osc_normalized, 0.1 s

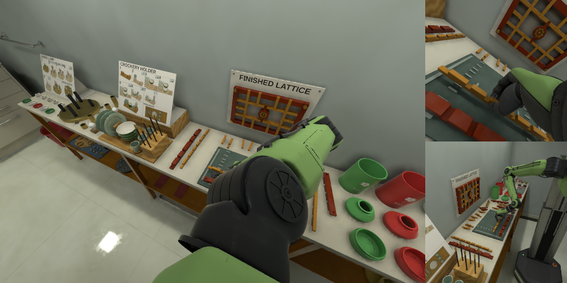R 146 -472 60, 1 -9 -100, 3 -100 9, 7, tips 15 36 124, 23 58 125, 6 57 125, -10 36 63. Base. Head -65 48. Camera 81 -72 746, 28 -61 -74, -91 -42 0

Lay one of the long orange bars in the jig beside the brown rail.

[0.000, 0.000, 0.000, 0.000, 0.000, 0.000, 1.00, 0.000, 0.000, 0.000, 0.000, 0.000, 0.000, 0.000, 0.000, 0.000, 0.000, 0.000, 0.000, 0.000, 0.000, 0.000, 0.000, 0.000]
